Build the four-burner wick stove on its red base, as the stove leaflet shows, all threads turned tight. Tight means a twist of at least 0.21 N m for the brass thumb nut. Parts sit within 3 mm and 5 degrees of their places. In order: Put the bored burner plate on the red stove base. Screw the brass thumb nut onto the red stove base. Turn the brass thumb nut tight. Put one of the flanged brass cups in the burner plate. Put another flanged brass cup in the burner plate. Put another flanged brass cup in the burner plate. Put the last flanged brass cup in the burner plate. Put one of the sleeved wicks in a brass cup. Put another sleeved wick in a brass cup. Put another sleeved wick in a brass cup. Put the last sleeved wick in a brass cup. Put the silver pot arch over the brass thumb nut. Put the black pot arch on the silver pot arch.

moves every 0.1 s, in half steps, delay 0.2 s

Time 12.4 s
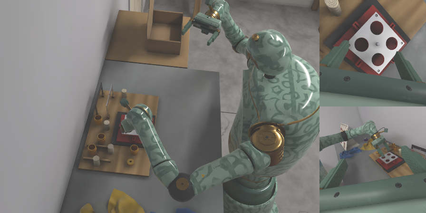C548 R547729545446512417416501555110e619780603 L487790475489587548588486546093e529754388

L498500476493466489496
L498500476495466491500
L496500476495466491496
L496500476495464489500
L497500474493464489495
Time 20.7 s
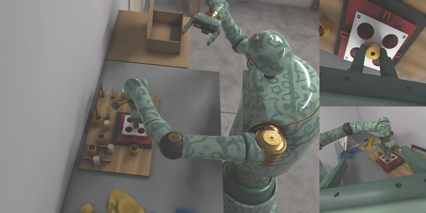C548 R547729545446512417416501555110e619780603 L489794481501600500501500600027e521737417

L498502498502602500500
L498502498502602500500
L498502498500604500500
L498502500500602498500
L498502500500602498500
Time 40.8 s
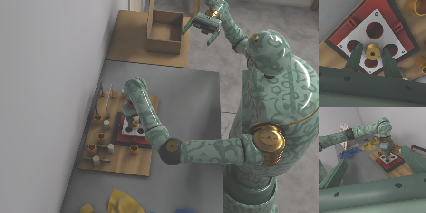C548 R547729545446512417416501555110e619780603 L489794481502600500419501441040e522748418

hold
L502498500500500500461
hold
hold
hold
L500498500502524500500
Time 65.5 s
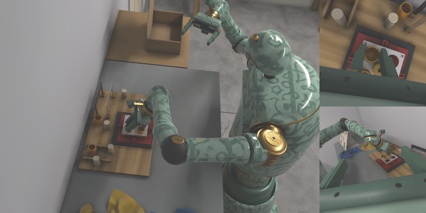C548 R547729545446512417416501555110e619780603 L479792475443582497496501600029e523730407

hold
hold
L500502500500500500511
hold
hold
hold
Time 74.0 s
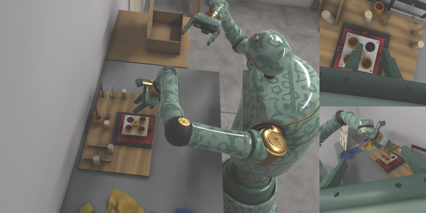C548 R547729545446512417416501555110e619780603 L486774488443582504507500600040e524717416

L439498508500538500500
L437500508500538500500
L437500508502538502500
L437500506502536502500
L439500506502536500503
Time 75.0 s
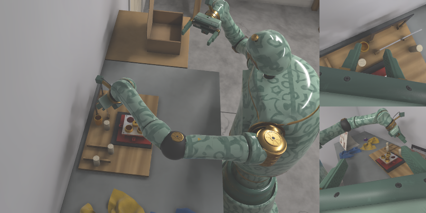C548 R547729545446512417416501555110e619780603 L453774491459581541570499571046e522731412

L478562504502522500500
L490564501500514502500
L498546500500508502500
L502520500
hold
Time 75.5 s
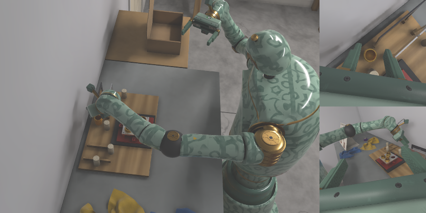C548 R547729545446512417416501555110e619780603 L447788492468581549584500555046e522741421

hold
L502516500
L502532500
L500536500
L500526500500500500495
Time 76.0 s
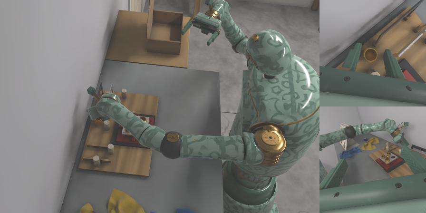C548 R547729545446512417416501555110e619780603 L447792492469581550584500554046e522743421

L502516500
hold
hold
L500500500
L500500500500500500460
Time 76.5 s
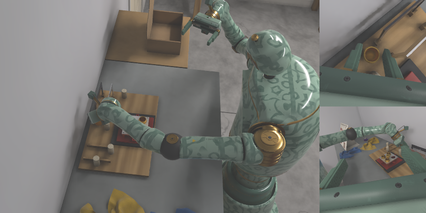C548 R547729545446512417416501555110e619780603 L447797492469581550584500554041e522746422

hold
hold
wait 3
L502472498
L504442498500498500500
L514422497500496500500
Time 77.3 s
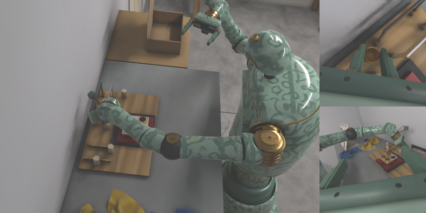C548 R547729545446512417416501555110e619780603 L447797492469581549584500554030e522747422

L533420495500494500500
L561442492500492500500
L585474490500492498500
L599490490500492498500
L599498490500492498500
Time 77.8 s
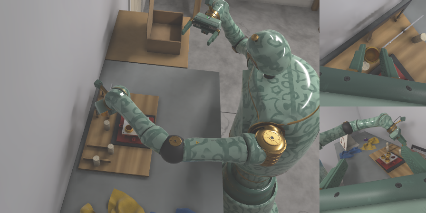C548 R547729545446511417416501554110e619780603 L456780491465581548581500559030e522736412

L591506493500494498500
L577516494500494498500
L551526495
L526532499
L510522501
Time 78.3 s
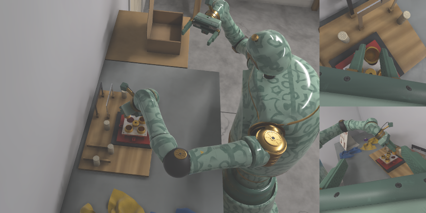C548 R547729545446512417416501554110e619780603 L479781490462581545577500564030e524733397

L504508500
hold
hold
L500500500
L500502500
L502506500500500502500
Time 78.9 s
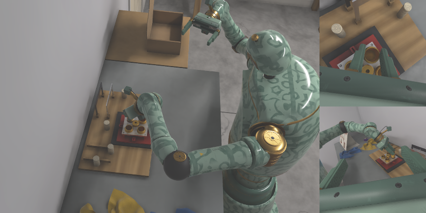C548 R547729545446512417416501555110e619780603 L481786489463581545577500564030e524735397

L502512498
L502518498
L502524500
L502524500
L500522500
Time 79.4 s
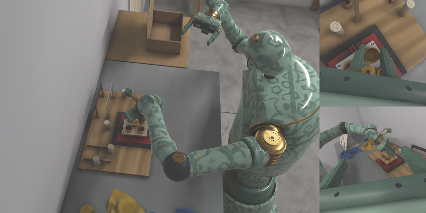C548 R547729545446512417416501555110e619780603 L481789489462581545577500564030e524737397

hold
L502504498
hold
hold
L500500500498500500510
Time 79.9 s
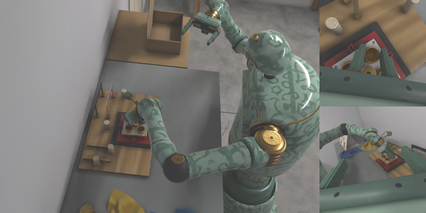C548 R547729545446512417416501555110e619780603 L481793489462581545577500564030e524739397

hold
L500500500500500500500
hold
L502494498
L500478500500498500500
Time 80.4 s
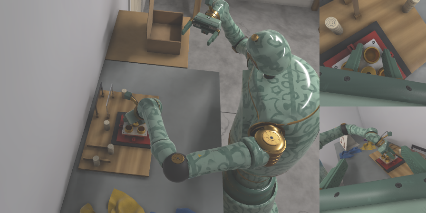C548 R547729545446512417416501555110e619780603 L481793489462581545577501564040e524739397

L496464500500494500500
L480468496500488500500
L463478490500482498500
L447490487500474498500
L439498486500470500500e495490526
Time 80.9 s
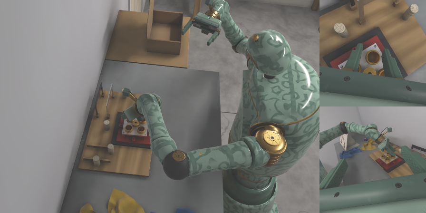C548 R547729545446512417416501555110e619780603 L478787489459581542572500569040e524736398

L431502485498470500500
L429500485498470500500
L439502486500474500500
L455502489500482502500
L477500494500490502500
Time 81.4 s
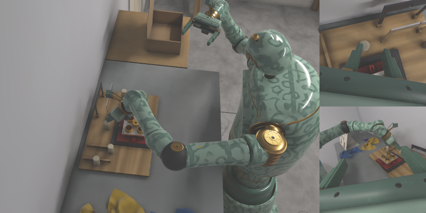C548 R547729545446512417416501555110e619780603 L461787484451582530551499586040e523735405

hold
hold
hold
L500518500
L500536502
L500538502
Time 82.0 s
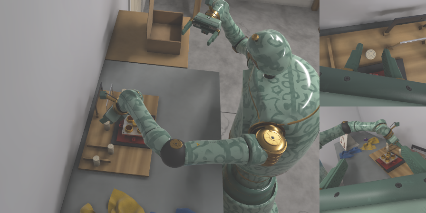C548 R547729545446512417416501555110e619780603 L456787483449582526546500589040e522735408

L500528500500500500494
L502516498
L502506500
hold
L502500500
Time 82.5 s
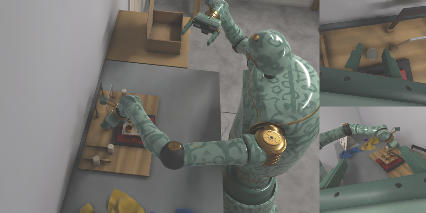C548 R547729545446512417416501555110e619780603 L456796483449582526546500589040e522740409

L502500498500500500465
hold
hold
L500498500
hold
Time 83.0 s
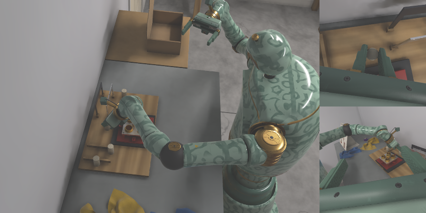C548 R547729545446512417416501555110e619780603 L456796483449582526546500589022e522740409

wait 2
L502474500
L502446500
L512426501
L526422503
L553442509
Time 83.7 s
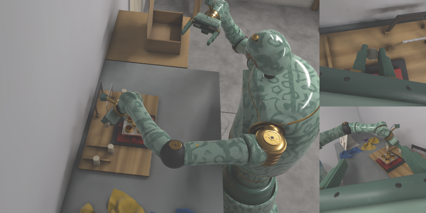C548 R547729545446512417416501555110e619780603 L456788483449582526546500589022e522737408

L577470514
L587490515
L583502514
L563514512
L541518508
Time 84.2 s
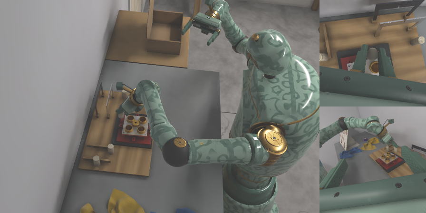C548 R547729545446512417416501554110e619780603 L474778487449582527546500589022e523728404

L518512504
L506504501
hold
hold
L500502498
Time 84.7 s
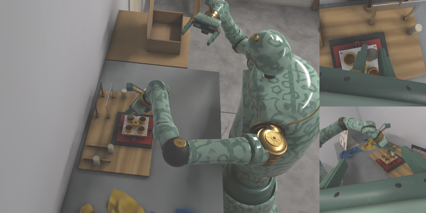C548 R547729545446512417416501555110e619780603 L481781489449582526546500589022e523728404

L500506498
L502510500500500502500
L502514500
L502522500
L502530500
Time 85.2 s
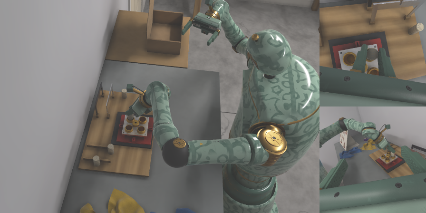C548 R547729545446512417416501555110e619780603 L481783489449582526546500589022e523729404

L502534500
L500532500
L500518500
hold
L502502498
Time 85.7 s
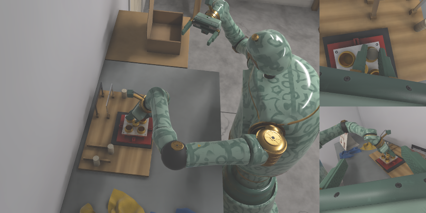C548 R547729545446512417416501555110e619780603 L481791489448582526546500589022e523734405

hold
L502502498500500498511
hold
hold
L500498500
L500494500e500490502
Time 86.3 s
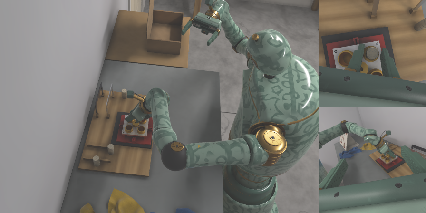C548 R547729545446512417416501555110e619780603 L481791489449582526546500589033e523735404

L500476500
L499458494500498500500
L480464462500494500500
L461484426498492498504
L451500409498492498500
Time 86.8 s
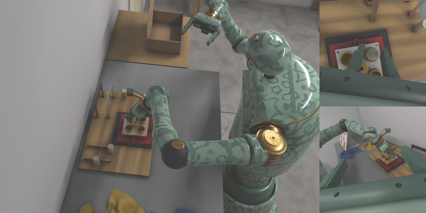C548 R547729545446512417416501555110e619780603 L481786488449582526545500589033e523731404

L449508405500490498504
L449510405500490498500
L453510409498492500500
L461510426498492500500
L473506449
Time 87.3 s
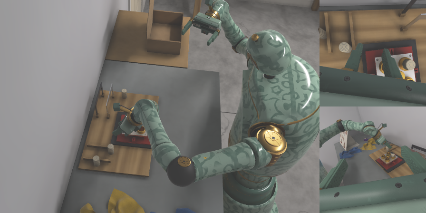C548 R547729545446512417416501555110e619780603 L469786465448583521538499593040e527732388

L486502477500498500500
L497500492
hold
hold
L500516502e497498506
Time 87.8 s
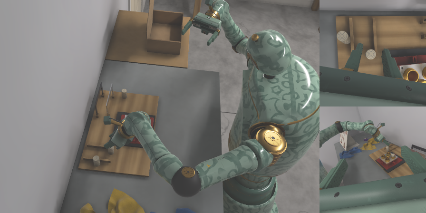C548 R547729545446512417416501555110e619780603 L463788453448583519534500594040e530734382

L500534502e498510504
L502536500
L502530500500500500494
L502518500
hold
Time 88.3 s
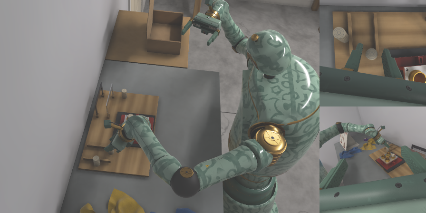C548 R547729545446512417416501555110e619780603 L463794453448583519534500594040e530736383

hold
hold
L500500500500500500467
hold
hold
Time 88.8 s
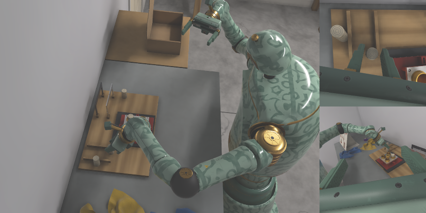C548 R547729545446512417416501555110e619780603 L463796453448583519534500594023e530737383

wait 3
L500474500
L502446500
L512426505
L523424514
L545442531
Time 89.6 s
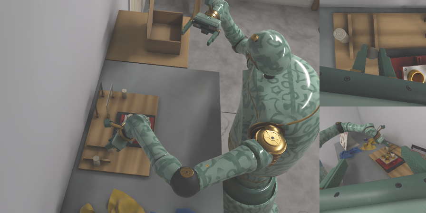C548 R547729545446512417416501555110e619780603 L463790453448583519534500594023e530734382

L568468545
L577488552
L577498552
L577502552e488484535
L572504547e490480537
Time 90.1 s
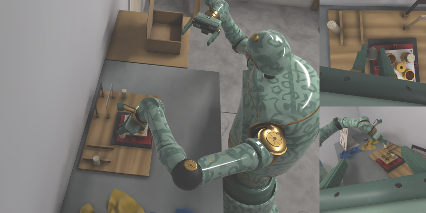C548 R547729545446512417416501554110e619780603 L476778462447583519534500594023e530727385

L555510536e491492531
L536516522
L517514510
hold
L502500500
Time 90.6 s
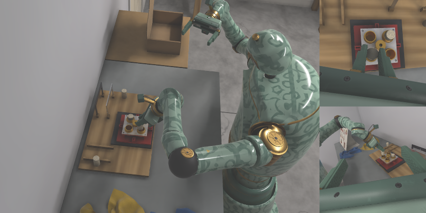C548 R548729545446512417416501554110e619780603 L492780474448583519534500594023e527724392

L502498500
hold
L502500502
L502504502
L502508500
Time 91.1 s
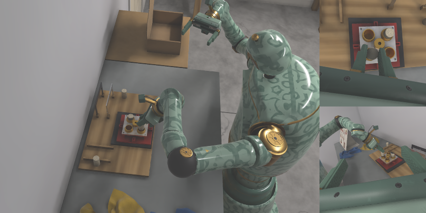C548 R547729545446512417416501555110e619780603 L493781474448583519534500594023e527725393

L500512500
L500522500
L502532500
L502536500
L502532500
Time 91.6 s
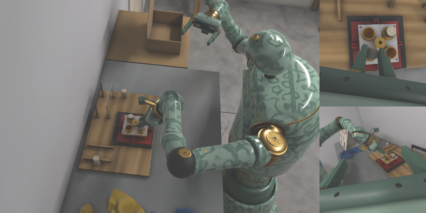C548 R547729545446512417416501555110e619780603 L493785475448583519534500594023e526727393

L502520500
hold
hold
hold
L502500500500500500511
hold
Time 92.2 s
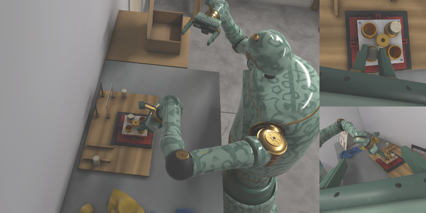C548 R547729545446512417416501555110e619780603 L493791475447583519534501594023e526730394

hold
hold
L500488498
L500470500
L485462488500496500500
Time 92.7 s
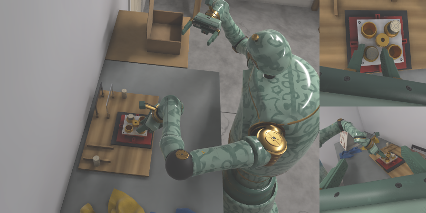C548 R547729545446512417416501555110e619780603 L493791475447583519534501594034e526730394

L459468466500490500500
L437484448500488500503
L426498438500488500500
L424506438500486500500
L424506438500486502500
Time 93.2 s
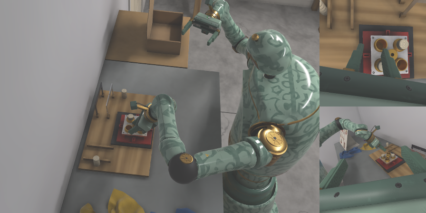C548 R547729545446512417416501555110e619780603 L483784466446583515528500596037e527728389

L424506438500488502500
L420506434502488502500
L422508436502486502503e503504492
L426506440500486502500e500506498
L438502452500490502500e498508502
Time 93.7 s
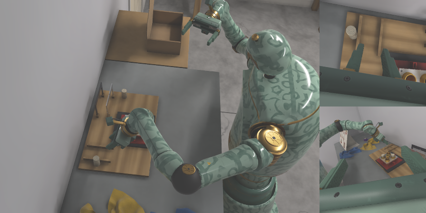C548 R547729545446512417416501555110e619780603 L462786448445583509516500599037e530732383

L459504466500494502500
L476500480500496502500
hold
hold
hold
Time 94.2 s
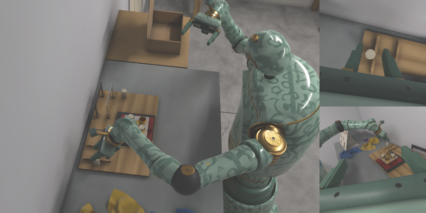C548 R547729545446512417416501555110e619780603 L450787438444582505509500600040e530733383

hold
L500518500
L500536500
L500538500
L502530500500500500494
L502518500
